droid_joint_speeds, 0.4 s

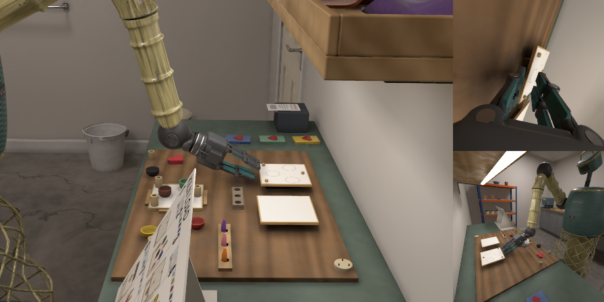R joints 123 -10 10 108 19 52 -99, 869 -66 56, 90 -2 -43, 43 -1 90, 23. Torso joints 656. Base. Camera 743 -1416 660, 4 92 -38, 100 -4 2

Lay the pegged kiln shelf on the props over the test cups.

[-0.06, 0.00, -0.03, -0.12, -0.01, -0.06, 0.00, 0.79, 0.000, 0.000, 0.000, 0.000]
